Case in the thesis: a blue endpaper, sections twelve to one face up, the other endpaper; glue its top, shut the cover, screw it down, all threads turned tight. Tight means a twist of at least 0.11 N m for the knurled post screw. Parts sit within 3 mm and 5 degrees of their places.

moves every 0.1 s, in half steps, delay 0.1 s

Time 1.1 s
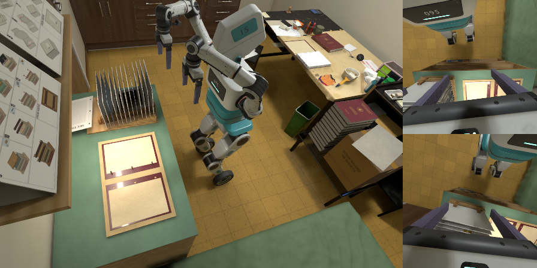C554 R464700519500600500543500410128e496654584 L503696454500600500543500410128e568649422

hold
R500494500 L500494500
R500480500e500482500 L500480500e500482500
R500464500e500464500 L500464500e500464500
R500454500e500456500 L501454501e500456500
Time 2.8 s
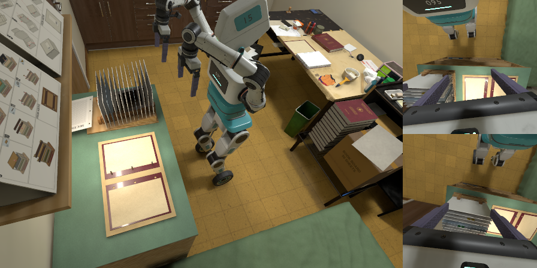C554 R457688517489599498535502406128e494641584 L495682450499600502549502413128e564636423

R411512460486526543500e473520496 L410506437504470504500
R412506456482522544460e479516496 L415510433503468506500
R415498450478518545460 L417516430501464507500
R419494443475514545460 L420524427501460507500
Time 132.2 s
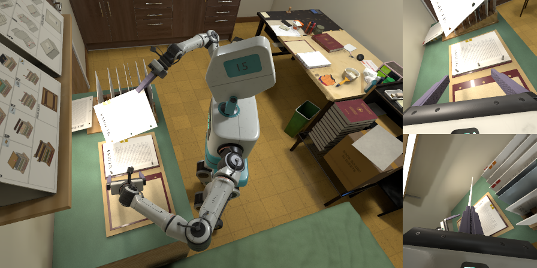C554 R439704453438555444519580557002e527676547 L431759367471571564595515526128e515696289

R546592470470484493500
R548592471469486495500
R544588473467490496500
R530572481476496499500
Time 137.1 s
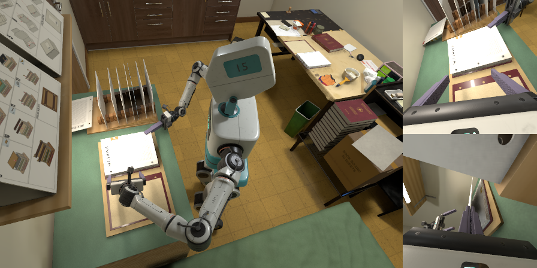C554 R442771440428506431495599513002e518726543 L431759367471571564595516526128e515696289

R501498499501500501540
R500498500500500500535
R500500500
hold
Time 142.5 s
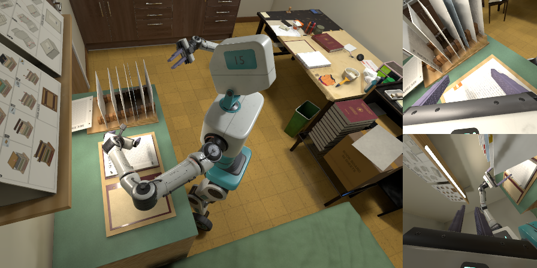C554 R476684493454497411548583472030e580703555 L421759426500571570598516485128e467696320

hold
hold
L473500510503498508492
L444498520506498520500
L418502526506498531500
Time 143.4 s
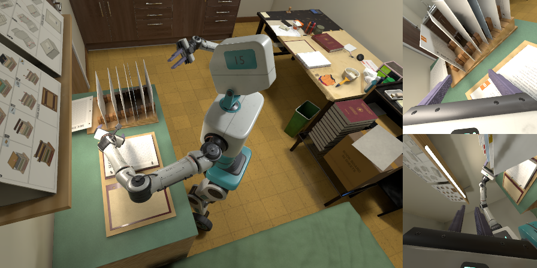C554 R476684493454497411548583472030e580703555 L396760434474562574587548490112e461699328

L404516512496494550500
L414518511495496548492
L425520511495498548500
L442522510493502550492
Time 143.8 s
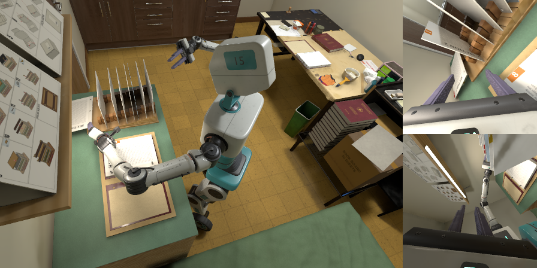C554 R476684493454497411548583472030e580704555 L377764438451550571565576491096e456702336

L456520510492506548500
L473516510495506540492e492530523
L486514509497506528500e496526516
L493508504499504516492e499516507
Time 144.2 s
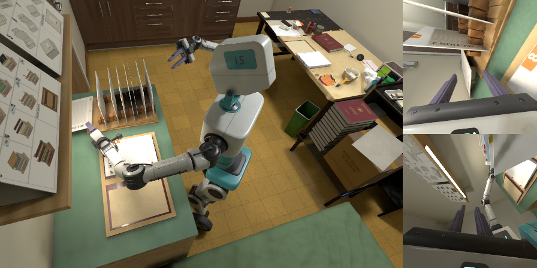C554 R476684493454497411548583472030e580703555 L369768440440536572537592486080e454707343

hold
L499498499500498500492
hold
L500502500499500499492
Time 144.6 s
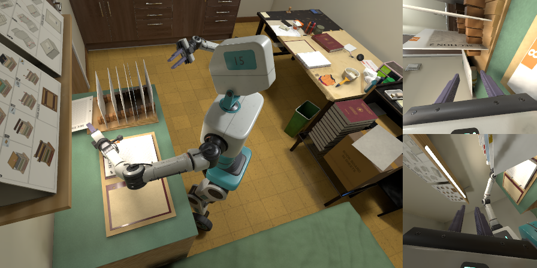C554 R476684493454497411548583472030e580704555 L368768441439533572533593485064e453709344

L501502501
L500500500500500500492
L500500500
L500500500500500500492
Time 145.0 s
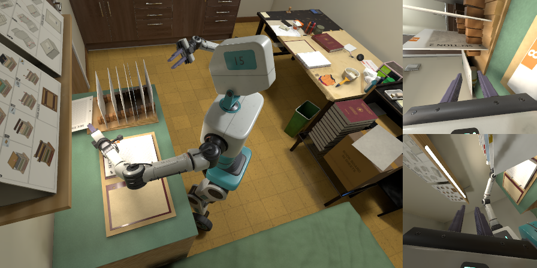C554 R476684493454497411548583472030e580704555 L368768441440533572533593484048e453709344

L500500500
L500500500500500500492
hold
L500500500500500500492
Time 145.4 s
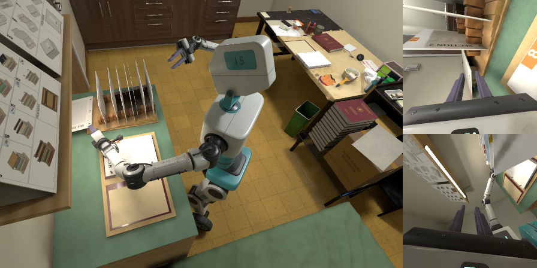C554 R476684493454497411548583472030e580704555 L368768441440533572533593484032e453709344

hold
L499502501
L492506514
L482514527
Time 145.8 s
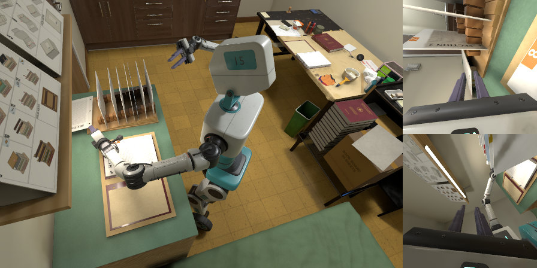C554 R476684493454497411548583472030e580704555 L368769441440534572533593484024e453709344

L475516534
L472516534
L471514533500500503500
L472516531
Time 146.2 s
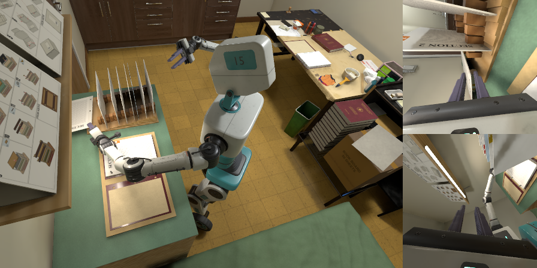C554 R476684493454497411548583472030e580704555 L363772449440533572533593484024e451712353

L478506526504500504500
L485490516509500508500
L493482507510500513500
L496478501511502514500
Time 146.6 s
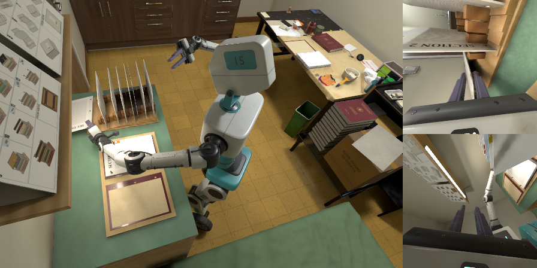C554 R476684493454497411548583472030e580704555 L359772454439527574528595488024e450715362

L497486500509502511500
hold
L500498500
L499498499500498500492
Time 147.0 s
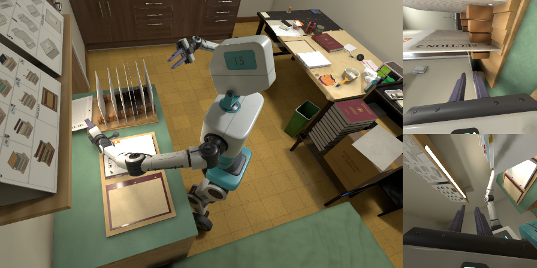C554 R476684493454497411548583472030e580704555 L358770454438520576522597492024e450718362

hold
hold
hold
L501498501500502500493
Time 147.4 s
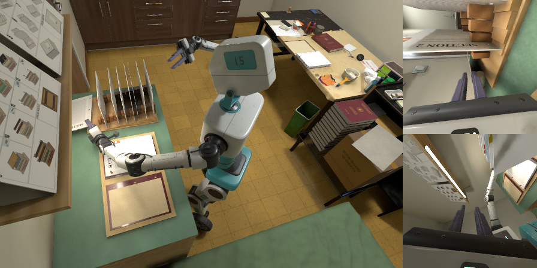C554 R476684493454497411548583472030e580704555 L358770454437520575522597493016e450718361

hold
L500498500500500500497
hold
L499502499500500500497
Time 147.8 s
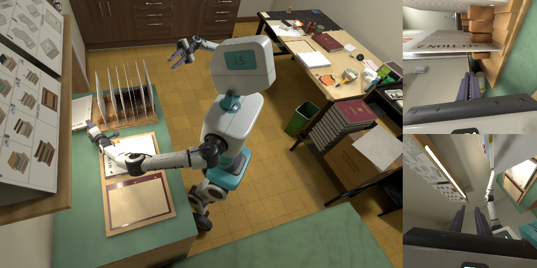C554 R476684493454497411548583472030e580704555 L359769454438520576522597493003e450718362

hold
hold
hold
L501484499
L507468501
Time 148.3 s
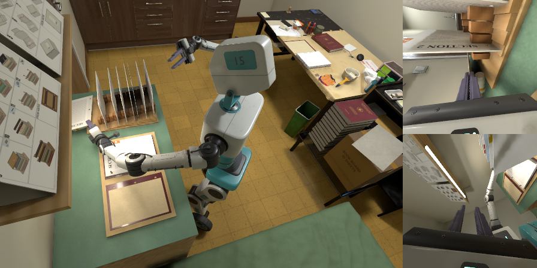C554 R476684493454497411548583472030e580704555 L359770454438520576522597493002e450718362

L513452507
L520448508
L520442508e503476472
L518440504
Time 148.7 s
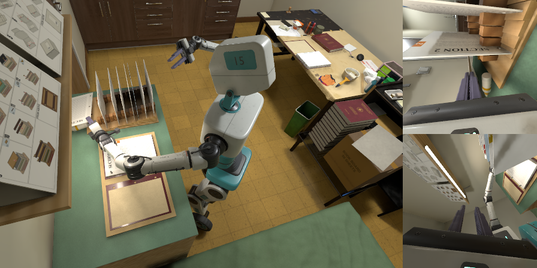C554 R476684493454497411548583472030e580704555 L361761455438521575523597492002e451714356

L517426494508500497500
L518412481517498489500
L518400473522498486500
L521396467525498483500
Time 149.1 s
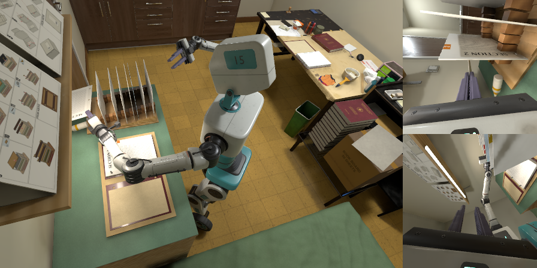C554 R475684493454497411548583472030e580703555 L365745453438519576527596498002e452706348

L525396463525498480500
L534398460524500481500
L542404457522502483500
L550410454521504481500
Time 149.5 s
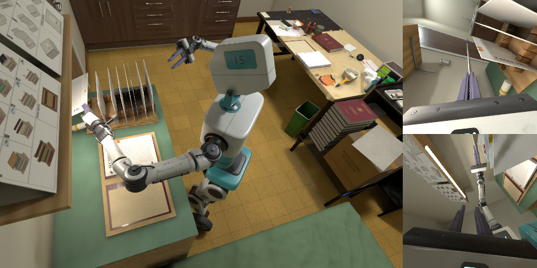C554 R476684493454496411548583472030e580703555 L370723445440515578542590514002e457696335

L562416454520508483500
L572424455518510484500
L579432457517514486500
L587438460515518487500
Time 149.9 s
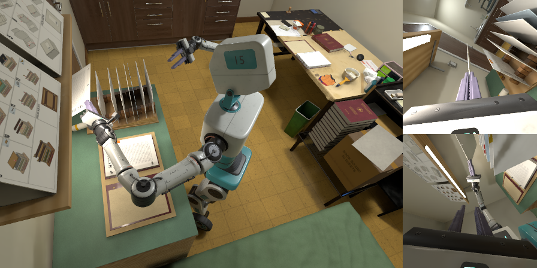C554 R476684493454497411548583472030e580703555 L383705434446513583555580524002e467693320

L596448462513522490500e556520449
L603452466510528496500e553518454
L609458472507534501500
L611466475506540506500
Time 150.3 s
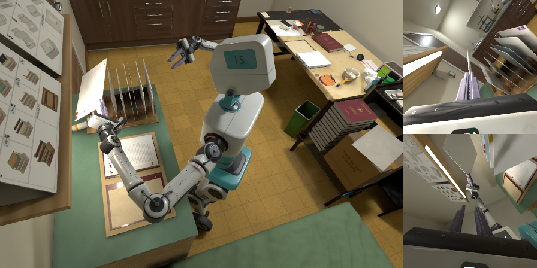C554 R476684493454497411548583472030e580703555 L404693426462509592566573520002e479698308

L610468474506546511500
L607468471506548517500
L599470468504548518500
L586470467503548517500
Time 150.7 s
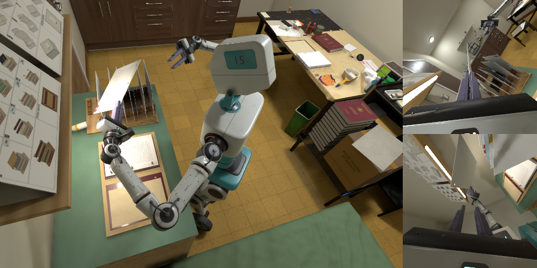C554 R476684493454497411548583472030e580703555 L428686419494504600564577501002e486701303

L566472473503540514500
L544476481504530510500
L523486491501516504500
L506496497501506501500
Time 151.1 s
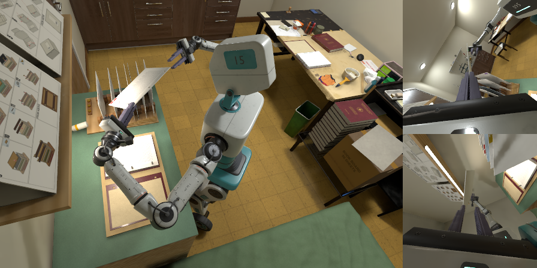C554 R476684493454497411548583472030e580703555 L443679413524503597554583485002e485700305

hold
hold
B500500501
B500500509
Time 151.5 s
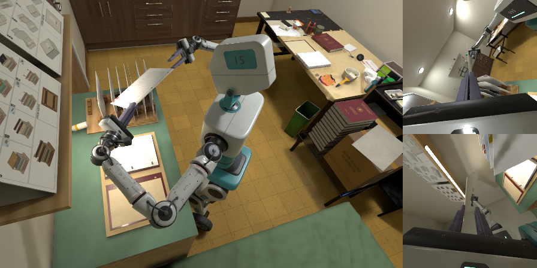C554 R476684493454497411548583472030e580703555 L444679413526503596553583483002e484700305

B500500523
L500500497501498499500 B500500539
R499500496 B500500552
L500498497 B500500561
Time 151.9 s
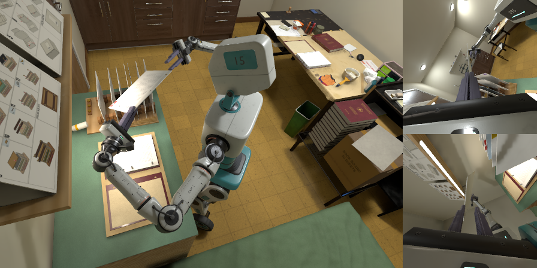C554 R471684487460497409550583475030e571703556 L445679405519503598554583487002e492700300

L500498497 B500500567
B500500568
B500500565
R500500500 B500500557
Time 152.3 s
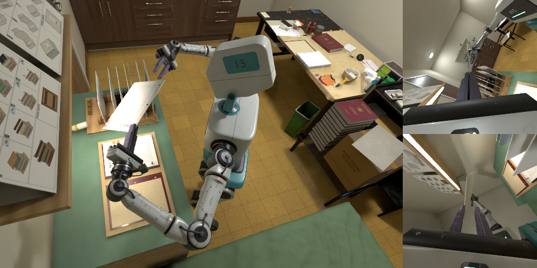C554 R459684467479497402554583485030e543703555 L450679381499503600556583498002e517700288

B500500547
B500500533
R500500503 L500498503 B500500517
R501500504 L499498504501502501500
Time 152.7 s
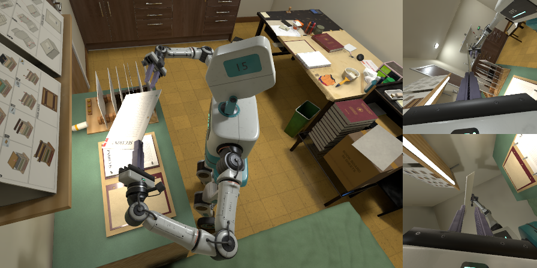C554 R453684450493497400555583494030e524703550 L456679364485503599555583506002e537700282

hold
hold
hold
L503496500501502501500
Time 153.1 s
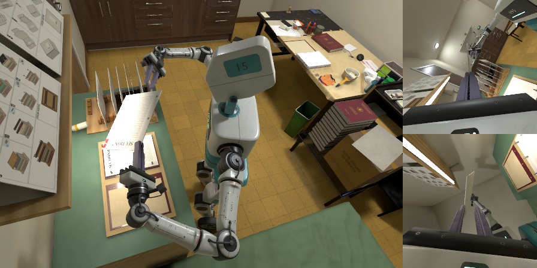C554 R453684450494497400555583494030e523703550 L456679364485503599555583506002e537700282

L520480505500512500500
L534462511500524500500
L535462510503528500500
L530472507504526501500
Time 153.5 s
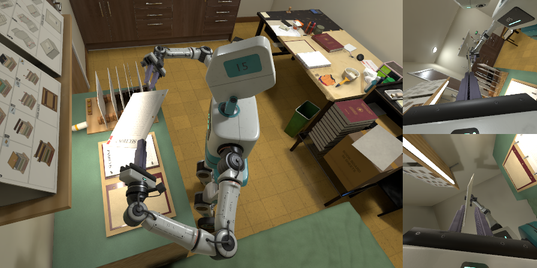C554 R453684450494497400555583494030e523703550 L460675365494503600556583500002e533698283

L518486501504516501500
hold
hold
hold
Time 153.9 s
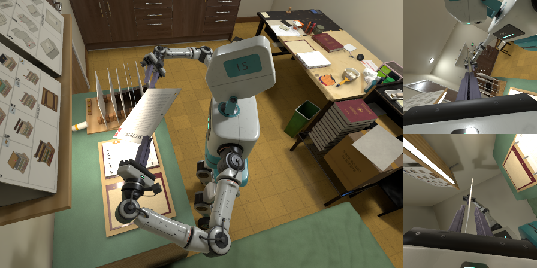C554 R453684450494497400555583494030e523703550 L465671366507502600555583495002e529697284

R501498484
R500496466501500501500
R498496451
R498498445
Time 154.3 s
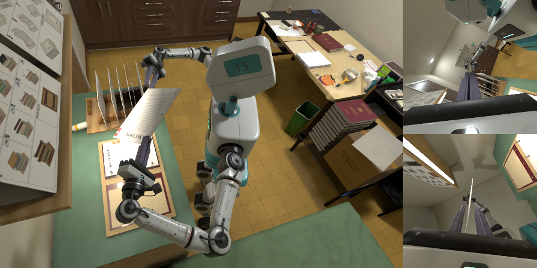C554 R453684447494497400555583494030e521703549 L465671366507502600555583495002e529697284

R498500451
R497500463
R500500480
hold
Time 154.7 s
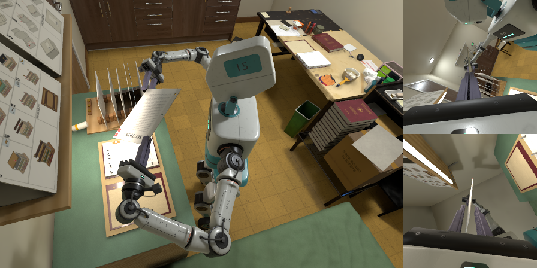C554 R452684436494497400555584494030e516703546 L465671366507502600555583495002e529697284

hold
R499498501500500500492
hold
R500500500 L500498500
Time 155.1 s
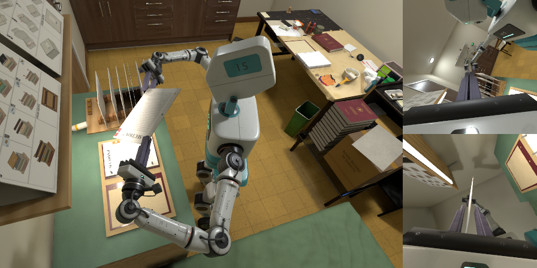C554 R452684435494497400555584494030e515703546 L465671366507502600555583495002e529697284

R500500500500500500492
hold
R500500500500500500495
hold
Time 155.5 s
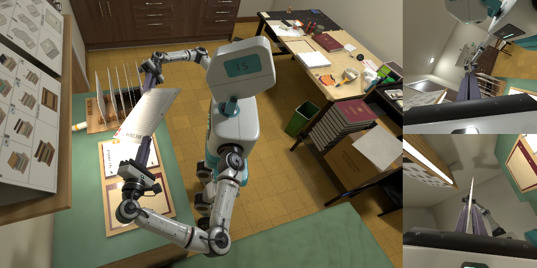C554 R452684435494497400555584494013e515703546 L465671366507502600555583495002e529697284

R501500501500500500497
hold
R500500500500500500497
hold
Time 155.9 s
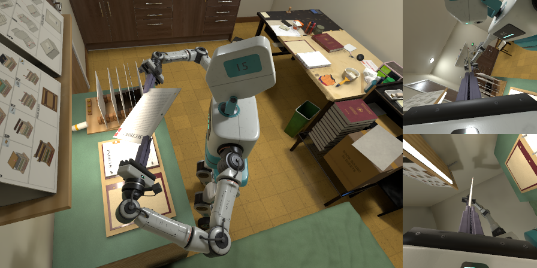C554 R453684435494497400555584495002e515703546 L465671366507502600555583495002e529697284

hold
L500500500500500500528
hold
hold
hold
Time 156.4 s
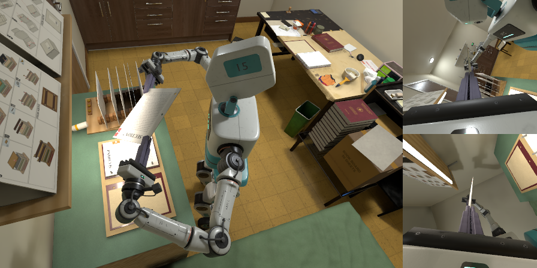C554 R452684435494498400555584495002e515703546 L465671366507502600555583495012e529697284

hold
hold
L500500486
L498500459
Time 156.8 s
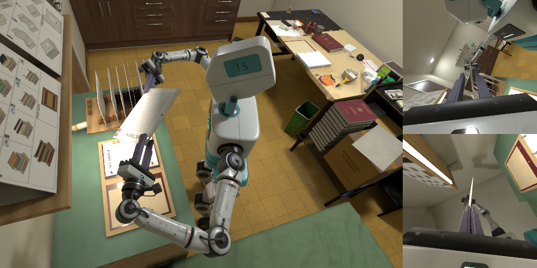C554 R452684435494498400555584495002e515703546 L465671366507502600555583495030e529697284

L495500431
L493500410499500499500
R501498499503504503500 L482524429494492492500
R503496494509512511500 L462564479487480479500
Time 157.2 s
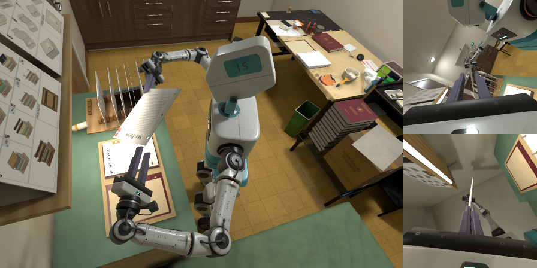C554 R452684435494498400554584495002e515703546 L463672350505503600556583495030e529697284

R506504497514520517500 L455582512483476475500
R509524506523526520500 L465570516484482479500
R507546515524528521500 L473556513487486482500
R504568527524528521500 L476554510489486483500
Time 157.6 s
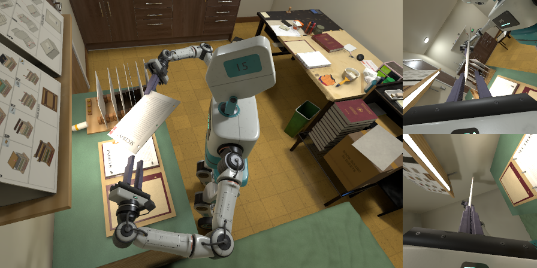C554 R454687436476511404543590500002e522698549 L455687351492514599569572495030e532699283

R500586534523526520500 L472566512487482482500
R499594535520524517500 L466588514481478476500
R499598530516520515500 L461604515479474471500
R500600523511518514500 L461608515479474471500
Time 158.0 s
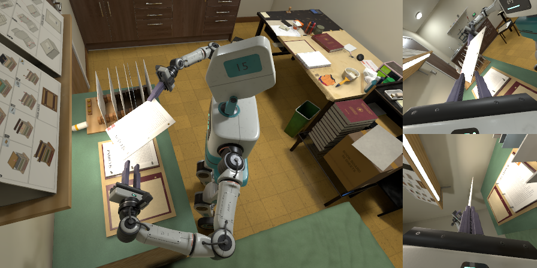C554 R454707443454522414530595508002e535699554 L448704354482528594581559498030e533700283

R499600510506514514500 L463610514479474471500
R497596497502510516500 L466610517477474472500
R490596490497508514500 L468608519477474472540e483494506
R486594483494506514500 L469608520479474471540e470488507
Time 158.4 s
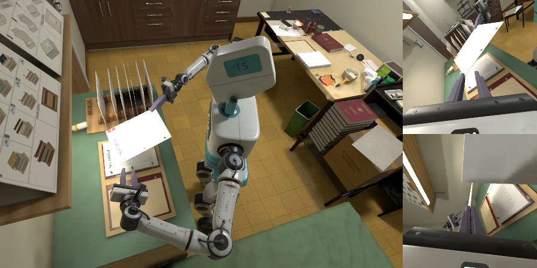C554 R453728444443519420520598509002e540703555 L440728358472548583591540507030e532701283

R483594480494506514500 L468604524480474469540
R480592480494508514500 L466602531481474470540
R473592488500512517500e445546474 L471590533483476475540
R470592496506514520500e446544469 L479568530486480480540
